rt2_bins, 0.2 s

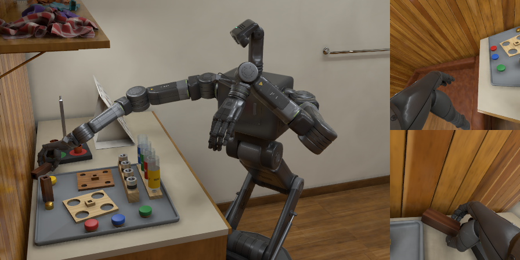R 627 -649 843, 33 -18 -92, 28 -92 28, 41, tips 15 18 124, 24 74 125, 6 75 125, -10 40 65, -22 39 59. L 499 148 1135, -1 0 -100, -100 0 1, 96, tips 15 12 123, 21 -106 124, 4 -106 125, -13 -107 122, -28 -104 102. Base. Camera 1539 786 1665, -75 -54 -38, -59 81 1

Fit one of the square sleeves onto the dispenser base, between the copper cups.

0 128 128 128 142 129 128 135 128 128 128 128 128 128 128 128 128 128 128 128 128 128 128 128 128 128 128 128 128 0 128 128 128 128 128 128 128 128 128 128 128 128 128 128 128 128 128 128
